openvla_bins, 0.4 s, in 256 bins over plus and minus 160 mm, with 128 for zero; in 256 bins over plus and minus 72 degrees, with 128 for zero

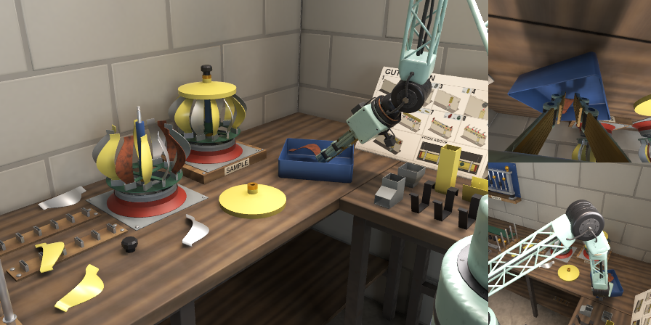R 253 -20 1458, -52 47 71, -68 29 -68, 22. Base. Camera 1371, -1 -92 -38

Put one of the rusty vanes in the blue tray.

129 132 128 128 128 128 49 128 128 128
